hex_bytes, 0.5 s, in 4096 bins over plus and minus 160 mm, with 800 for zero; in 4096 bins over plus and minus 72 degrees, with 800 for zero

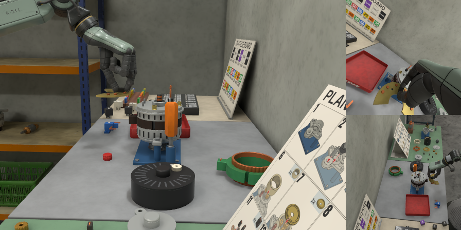R -140 147 893, 7 100 -1, 100 -7 -6, 2, tips 19 41 148, 21 71 150, 8 54 76, -13 51 67. Base. Camera 323, 0 25 97, 100 -2 0

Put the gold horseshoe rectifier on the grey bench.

86160DD36800800800FFF800800800800800800800800800800800800800800800
